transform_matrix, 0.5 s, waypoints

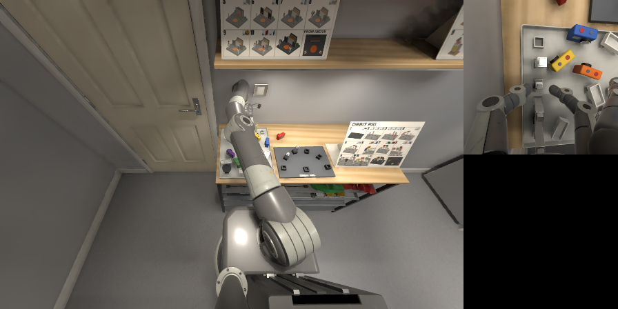R 789 28 86, -10 -24 -97, -100 4 9, 32, tips 0 -29 176, 30 124 157, 0 26 178, -30 124 157. Base. Camera 10 156 896, 55 -1 -84, -1 -100 0
matrix: -0.012 -0.995 -0.098 0.789 -0.970 0.035 -0.240 0.028 0.243 0.092 -0.966 0.086; gripper: 0.032; thumb: 0.000 -0.029 0.176; index: 0.030 0.124 0.157; middle: 0.000 0.026 0.178; ring: -0.030 0.124 0.157
base: 0.000 0.000 0.000

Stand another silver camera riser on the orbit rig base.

matrix: 0.003 -0.995 -0.095 0.789 -0.970 0.020 -0.242 0.029 0.243 0.093 -0.965 0.050; gripper: 0.033; middle: 0.000 0.027 0.178; ring: -0.030 0.125 0.157
